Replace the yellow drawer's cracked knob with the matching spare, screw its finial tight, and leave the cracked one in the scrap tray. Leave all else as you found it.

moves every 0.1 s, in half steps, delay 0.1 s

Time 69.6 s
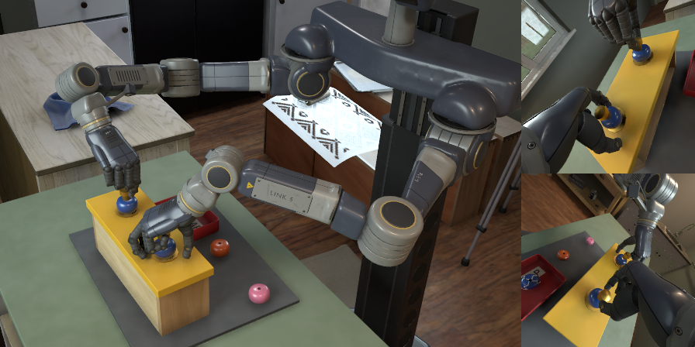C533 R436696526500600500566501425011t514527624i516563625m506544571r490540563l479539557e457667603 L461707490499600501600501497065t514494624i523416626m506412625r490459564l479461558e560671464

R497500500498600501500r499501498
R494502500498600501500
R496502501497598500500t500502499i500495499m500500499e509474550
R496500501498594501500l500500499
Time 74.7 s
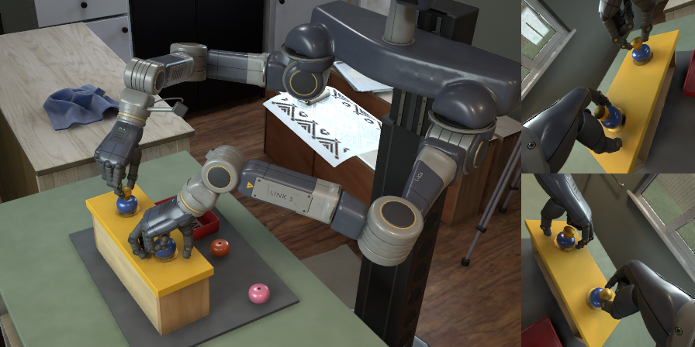C533 R436696526500600500452500412008t513531624i515564625m506544569r490540561l479540555e459665624 L461707490499600501600501497065t514494624i523416626m506412625r490459564l479461558e560671464

R497500500500524500500
Rt507527489m500500497r500501497l500500498
hold
Rt508527489i491477489m500501498r500501498l500501498
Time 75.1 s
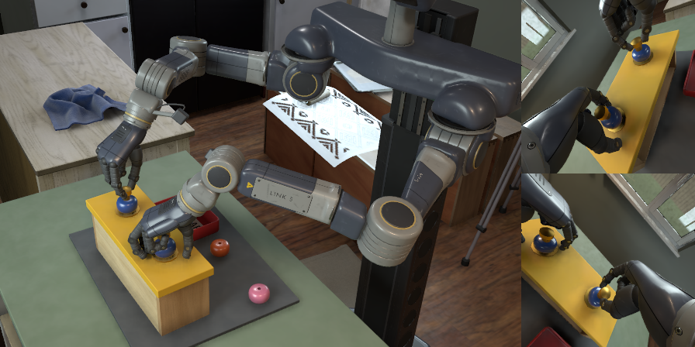C533 R435696527500600500435500424005t513531624i528560625m507544566r490541558l479540553e459662623 L461707490499600501600501497065t514494624i523416626m506412625r490459564l479461558e560671464

Rt508520493l500501499
Rt503507499i495491497m500500501r500500501l500500501
R502500496500496500500t501499500i501501500
R502500499500498500500t501498500i502502500
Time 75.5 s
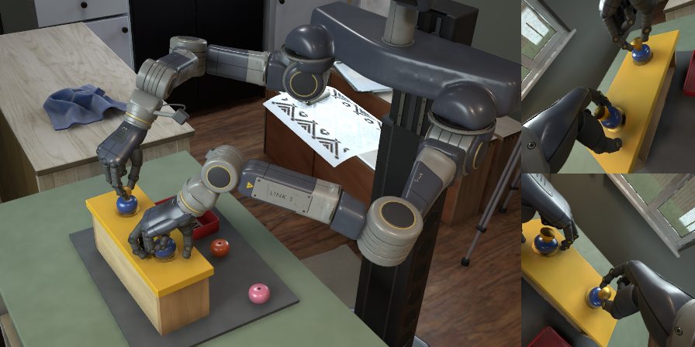C533 R436696527500600500435500424006t511531624i527560625m506544564r490542557l478541552e459662623 L461707490499600501600501497065t514494624i523416626m506412625r490459564l479461558e560671464

Rt502498499i503503500
R500500497500488500500i502503500
R500500497500472500500t501494500i497505501m500499503r500500502l500500502
R500502500502450499500t502494501i494505501m500499505r500498503
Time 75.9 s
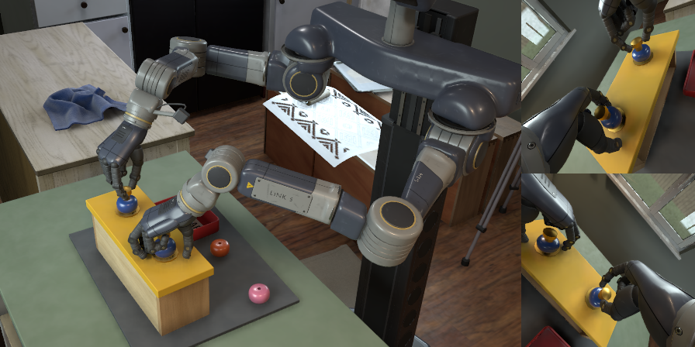C533 R436696526499600500439499421010t512528623i530563625m506544565r490541558l478540553e459663623 L461707490499600501600501497065t514494624i523416626m506412625r490459564l479461558e560671464

R500502500502432499500t502496501i493503501l500500503e500526497
R499502498500420500500i494503500m500500504r500499503
R499500498500414500500i494503500m500501504
R499502498500412500500i494503500r500500502l500500502
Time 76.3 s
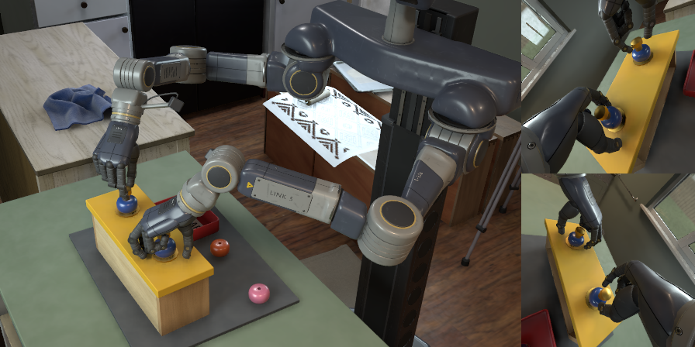C533 R436696526500600500482500402017t514523624i523568626m506543570r490539561l478540556e459669622 L461707490499600501600501497065t514494624i523416626m506412625r490459564l479461558e560671464

R499502498500414500500m500501502r500500502e490498440
R502500499500418500500i497501500m500500501r500500502
R500498500498424501500t501500500i498500500m500500501r500501503l501499502
R499500498498442501500
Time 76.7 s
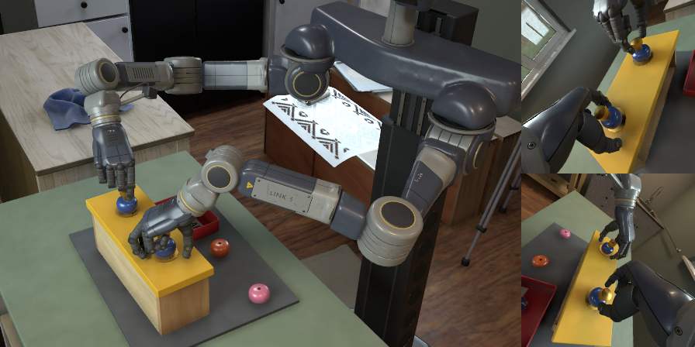C533 R436696527500600500546500411019t514523624i517570626m506544573r490539564l478540558e457670610 L461707490499600501600501497065t514494624i523416626m506412625r490459564l479461558e560671464

R499502498501462502500
R500500500501482502500
R500500500
hold
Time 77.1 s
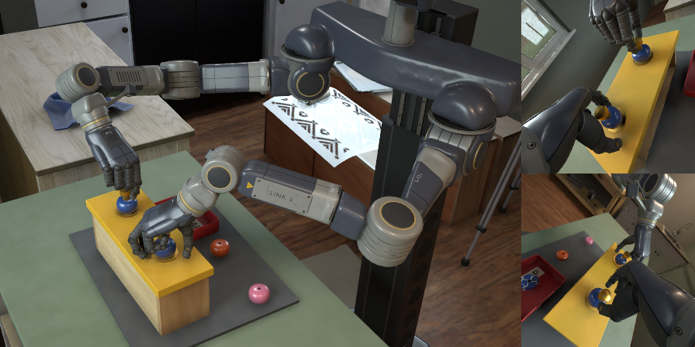C533 R436696526500600500571500430019t515523624i515571626m507544574r490540566l479539559e457667600 L461707490499600501600501497065t514494624i523416626m506412625r490459564l479461558e560671464

hold
Rt500505500i500494499
R499502498502502499500
Ri500494500
R500502497500498500500t500504500i500496500
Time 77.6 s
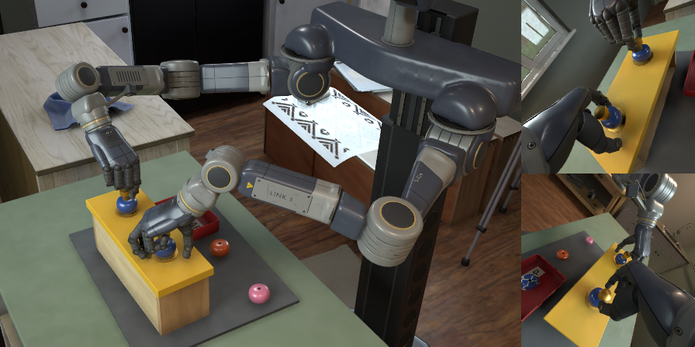C533 R436696527500600500571500429014t515526624i515566625m507544574r490540566l479539559e457667600 L461707490499600501600501497065t514494624i523416626m506412625r490459564l479461558e560671464

Rt500504500i500501500
Rt500503499i500497499
Rt500509497i501490497m500500498r500500498l500500499
R500500500500502500500t501515495i502484495m500500497r500500497l501500497
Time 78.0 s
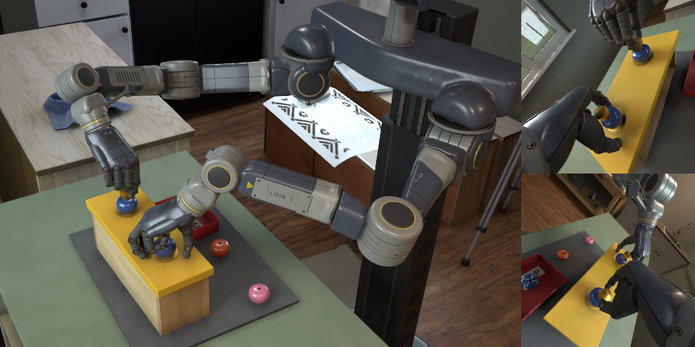C533 R436696526500600500571500430011t515528624i515565625m507544574r490540566l479539559e457667600 L461707490499600501600501497065t514494624i523416626m506412625r490459564l479461558e560671464

R500500500500516500500t501516495i503483495m500500497
R499500498500534500500m500500497r500500497e500506540
R500500500500550500500m500500497r500500497l500500498
R500500500500562500500m500500497l500500498
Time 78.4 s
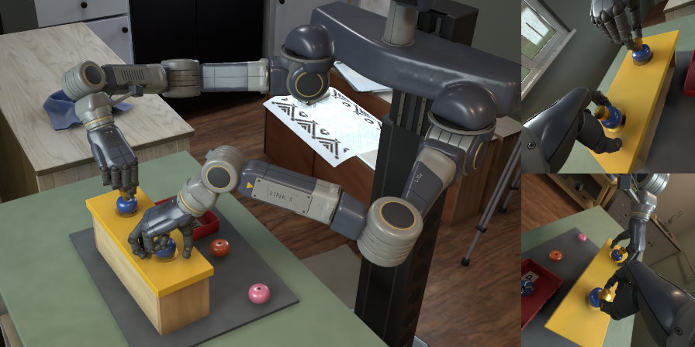C533 R436696526500600500558500418009t514529624i517563625m507544570r490540562l479539556e457668604 L461707490499600501600501497065t514494624i523416626m506412625r490459564l479461558e560671464

R499500498500556500500t505516496i501485495m500500497r500500497l500500498
R499500498500540500500m500500497r500500497l500501498e505500536
R499500498500522500500
Rt507516495m500500497r499501498l500501498
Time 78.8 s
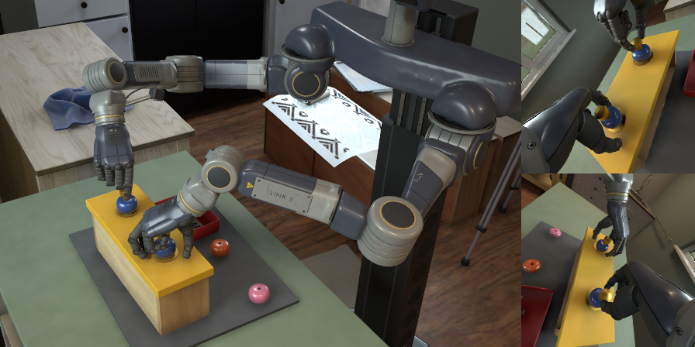C533 R436696526500600500525500403009t512529624i516563625m507544566r491540559l479540554e458670615 L461707490499600501600501497065t514494624i523416626m506412625r490459564l479461558e560671464

hold
hold
R499500498500510500500t508518495i502484495m500501498r500501499l500501499
R499500498500522500500
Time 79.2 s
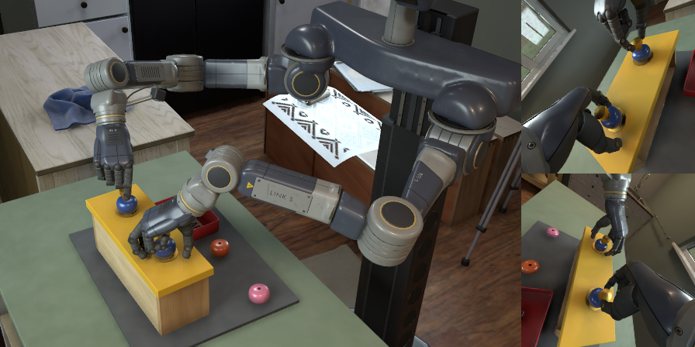C533 R436696526500600500523500403009t512529624i516563625m507544564r490541558l479540552e458670616 L461707490499600501600501497065t514494624i523416626m506412625r490459564l479461558e560671464

R499500498500534500500
R500500500500542500500t508518495r500501499
R500500500500536500500
R500500500500524500500
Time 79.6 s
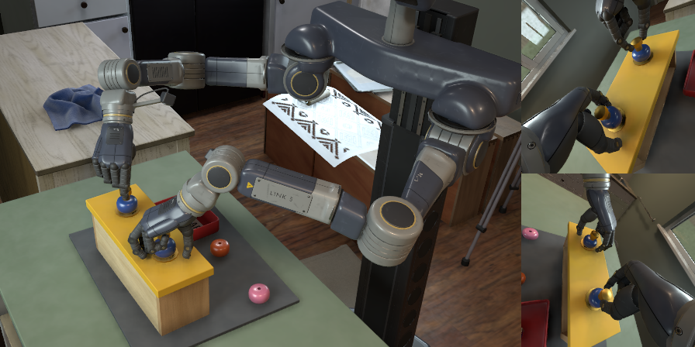C533 R436696526500600500497500400010t512529624i517563625m507545563r490542557l478541551e459670620 L461707490499600501600501497065t514494624i523416626m506412625r490459564l479461558e560671464

R500500500500514500500t510518494r500501499e501492507
hold
hold
R499500498501510502500t511519494i501484494
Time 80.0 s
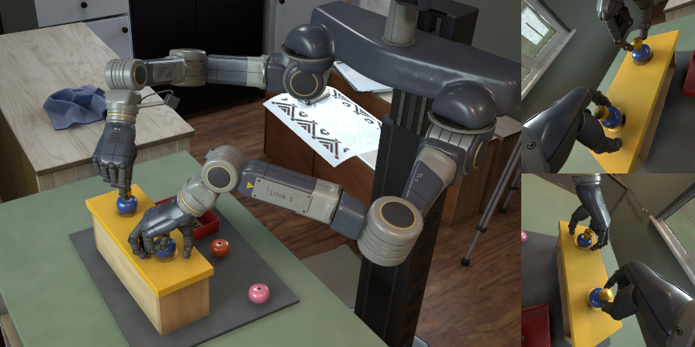C533 R436696526500600500489500401009t512529624i517563625m507545563r490543556l478541551e459669622 L461707490499600501600501497065t514494624i523416626m506412625r490459564l479461558e560671464

R499500498501522502500t512519494i501483494
R497500500500538500500
R496500501500548500500e502476511
R494500502501540502500t501516495
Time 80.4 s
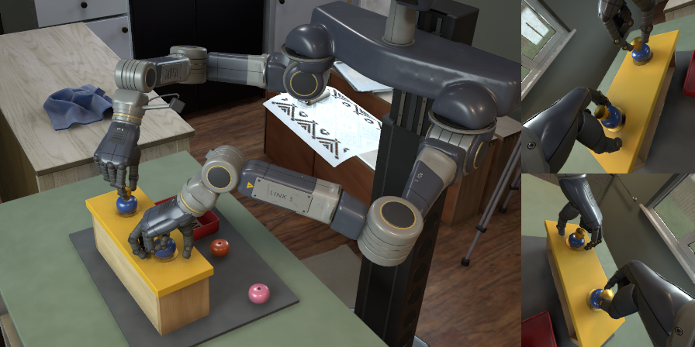C533 R437696526500600500469500405004t523534623i516562625m507545562r490543556l478541551e459668623 L461707490499600501600501497065t514494624i523415626m506412625r490459564l479461558e560671464

R491500505501528502500t493511496i503484494
R490500506500516500500t492509497i503483494
hold
R491500508501504502500t493509497i502483494
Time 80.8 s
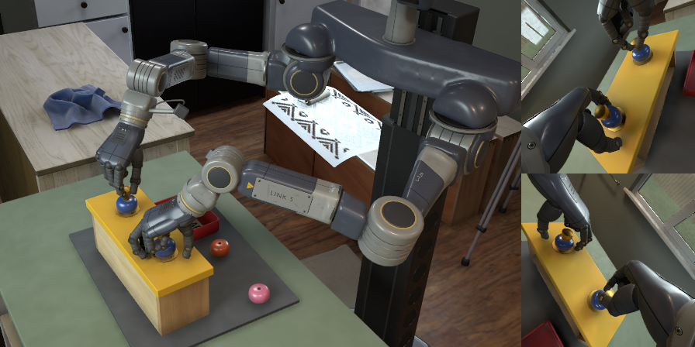C533 R437696525501600500453500411000t524540621i517559624m507545562r490543556l478541551e459664624 L461707490499600501600501497065t515493624i523415626m506412625r490459564l479461558e560671464

Rt493510497
Ri503482493
R491500508
R499500498
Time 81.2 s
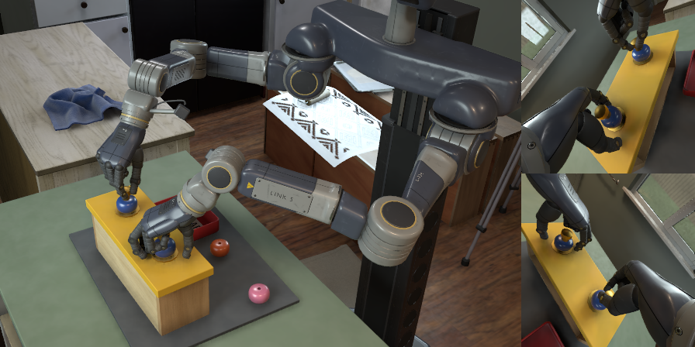C533 R437696525500600500453500412000t523540622i516559625m507545562r490543556l478541551e459664624 L461707490499600501600501497065t515493624i523415626m506412625r490459564l479461558e560671464

R508500491t494511496i502481493
R508492491e498486489 Le504516499
R508480491e498480489
R505472493t497507497i502490496e498482489
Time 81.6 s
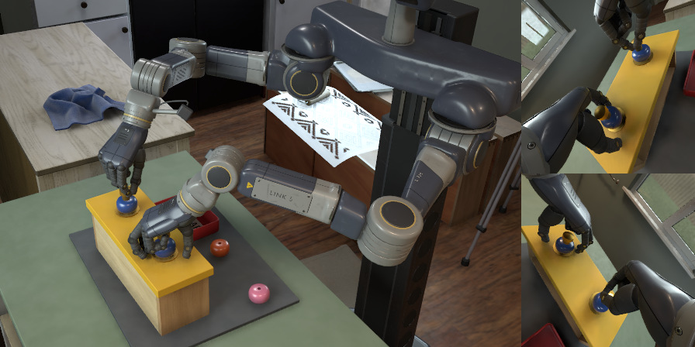C533 R438695524500600500452500412000t520542621i517552623m507545562r490543556l478541551e459663622 L460707490499600501600501497065t514494624i523416626m506413625r490459564l479461558e560671464

R502472496t495496503i499502502m499499512r500497510l501498508e499486493
R500484497t496497503e500492500
Ri500500502
Rt499503501i500497501m500500503
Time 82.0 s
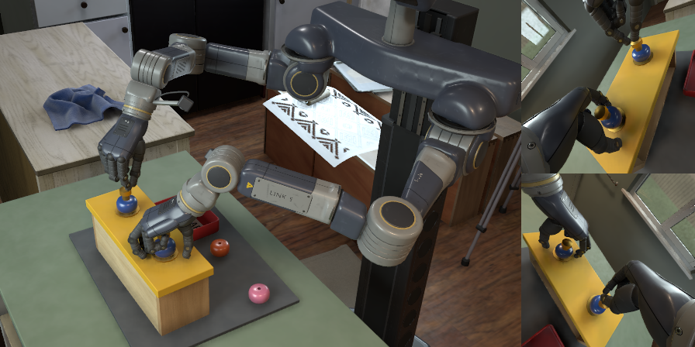C533 R439690523500600500452500412000t516539624i516554625m506544573r490540565l479539558e459660621 L460707490499600501600501497065t514494624i523416626m506412625r490459564l479461558e560671464

Rt500504499i501497499
Rt501513496i502488495m500500498r500501498l500500499
Rt501516494i503485494m500500497r500500497l500500497
Rt500504500i500499500m500500497r500500497 L500500500500500500500
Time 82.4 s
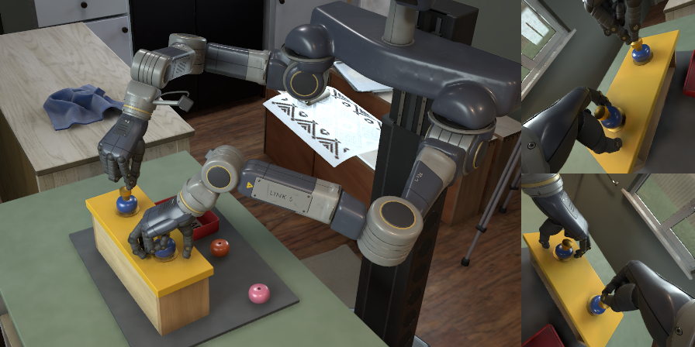C533 R439690523500600500452500412000t515540625i517550625m506544573r490540565l479539559e459659621 L460707490499600501600501497065t514494624i523416626m506412625r490459564l479461558e560671464

Rt500503499i500502500m500500497r500501498
Rt500503499i499503501m501500500r500501501l500500501
Rt500505498i500499499m500500501r500500502
Rt500506498i500498499m500500502
